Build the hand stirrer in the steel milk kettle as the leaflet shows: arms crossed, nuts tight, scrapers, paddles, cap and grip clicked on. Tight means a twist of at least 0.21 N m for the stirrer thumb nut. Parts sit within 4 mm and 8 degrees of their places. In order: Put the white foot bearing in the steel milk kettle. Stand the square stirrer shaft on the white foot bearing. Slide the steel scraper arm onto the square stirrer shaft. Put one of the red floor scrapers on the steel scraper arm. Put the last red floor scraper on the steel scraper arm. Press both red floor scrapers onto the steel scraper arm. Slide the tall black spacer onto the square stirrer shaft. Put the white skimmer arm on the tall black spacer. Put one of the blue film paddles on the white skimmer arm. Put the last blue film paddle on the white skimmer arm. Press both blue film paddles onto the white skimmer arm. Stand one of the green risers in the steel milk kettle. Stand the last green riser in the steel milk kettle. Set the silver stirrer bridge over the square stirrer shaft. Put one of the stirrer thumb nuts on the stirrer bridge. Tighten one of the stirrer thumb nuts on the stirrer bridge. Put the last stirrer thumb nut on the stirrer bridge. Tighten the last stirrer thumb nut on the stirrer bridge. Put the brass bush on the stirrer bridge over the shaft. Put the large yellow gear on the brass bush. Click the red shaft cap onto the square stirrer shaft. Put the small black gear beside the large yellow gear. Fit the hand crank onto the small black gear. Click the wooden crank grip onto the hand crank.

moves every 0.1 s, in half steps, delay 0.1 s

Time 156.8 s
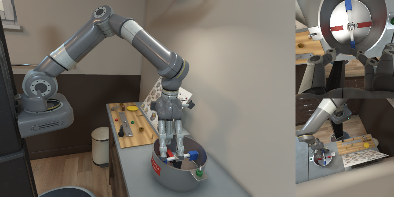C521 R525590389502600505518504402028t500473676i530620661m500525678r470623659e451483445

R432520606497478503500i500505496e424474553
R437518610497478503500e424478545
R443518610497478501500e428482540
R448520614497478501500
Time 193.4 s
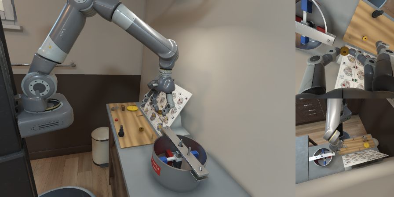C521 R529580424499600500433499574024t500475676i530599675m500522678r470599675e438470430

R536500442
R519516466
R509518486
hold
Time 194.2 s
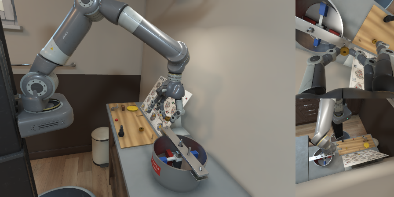C521 R536582413500600500432500574024t500475676i530599675m500522678r470599675e446474427

R499522497501500498500
R498526499
R500522500
R500520500
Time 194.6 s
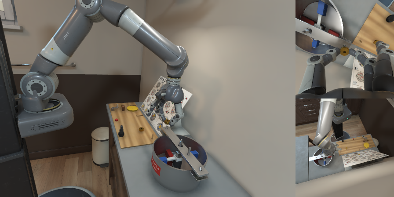C521 R536587413500600500432500574024t500475676i530599675m500522678r470599675e448475427

R500518500
R498516499
R498512499
R500508500
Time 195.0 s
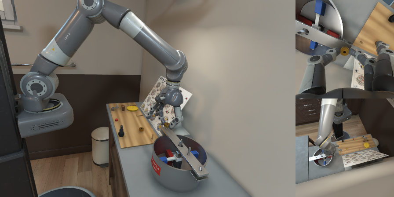C521 R536591413500600500432500574024t500475676i530599675m500522678r470599675e449475427

hold
hold
R500498500
hold
R500498500500506500500
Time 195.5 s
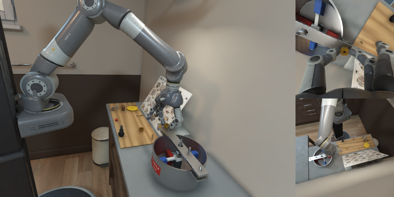C521 R536591413500600500432500574024t500475676i530599675m500522678r470599675e449476427

R500498500500514500500
R500498500500526500500
R500498500500544500500
R500498500500572500500e501508528
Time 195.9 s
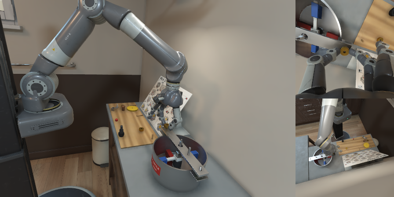C521 R536591413500600500449500586024t500475676i530599675m500522678r470599675e449476428

R500500500500598500500
R500500500498608499500
R500498500500610500500
R500500500500610500500e505518544
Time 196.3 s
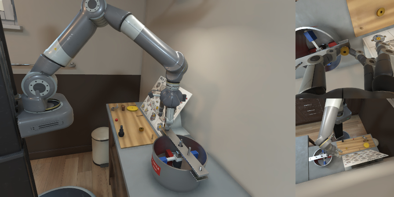C521 R536591413501600500515500599024t500475676i530599675m500522678r470599675e450478434

R500500500499610502500
R500498500499610502500
R501500498500610500500e506526546
R501500498498610499500
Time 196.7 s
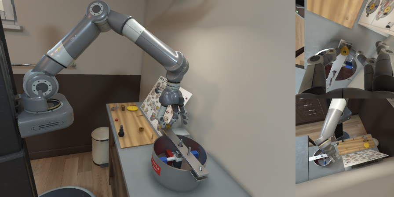C521 R536591413500600500590500544024t500475676i530599675m500522678r470599675e451484446

R500500500498610499500
R501500498500610500500e510536547
R501500498500610500500
R500500500500610500500
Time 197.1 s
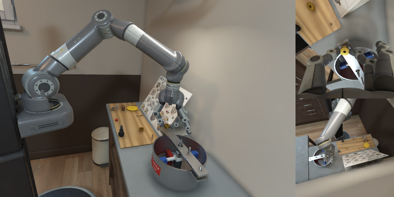C521 R536591413500600500592500461024t500475676i530599675m500522678r470599675e453491457

R501500498500610500500e512550546
R501500498500608500500
R500500500500608500500
R499500497500610500500e515560538
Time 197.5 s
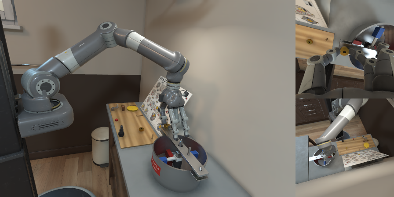C521 R536591413500600500532500405024t500475676i530599675m500522678r470599675e455502467

R499500497500610500500
R500500500500610500500
R500500500500610500500e519568527
R500500500500610500500
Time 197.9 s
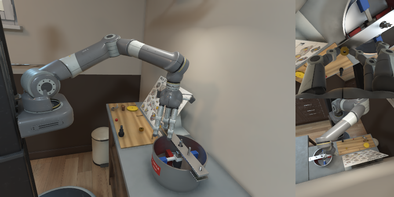C521 R536591413500600500450500414024t500475676i530599675m500522678r470599675e459517474

R500500500500610500500
R501500498502610501500e517568514
R501500498502610501500
R500500500500610500500
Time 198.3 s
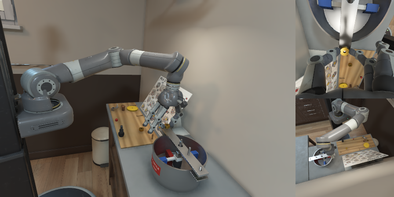C521 R536591413500600500402500481024t500475676i530599675m500522678r470599675e462532478

R500500500500606500500
R500500500500582500500e513550498
R500500500500552500500
R501500498500526500500
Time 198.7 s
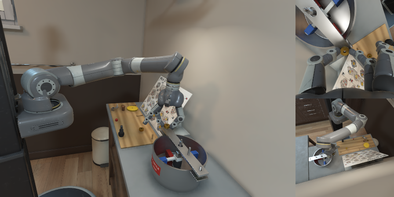C521 R536591413500600499410500543024t500475676i530599675m500522678r470599675e464543478

hold
hold
R500494500502494501500t500506498m500489496r500499500
R500490500502488501500t500502499m500496499r500499500
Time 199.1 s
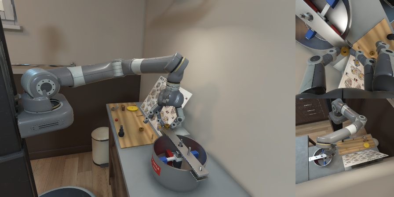C521 R536591413500600500411500545024t500475676i530599675m500522678r470599675e465543478

R500486500500474500500t500499500m500501500r500501500
R498484499498456499500t500498500m500502500r500501500
R498486499500428500500t500496500m500503500e490452499
R500492500500402500500t500495500i500505497m500505500r500504498
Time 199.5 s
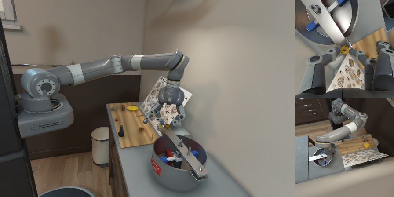C521 R536588413500600500401500511028t500473676i530599675m500525678r470600675e463535478

R500496500500392500500i500514491r500513492
R500498500500392500500i500519487r500517488
R500500500500392500500r500515489e482436486
R500500500500392500500i500512491r500512491
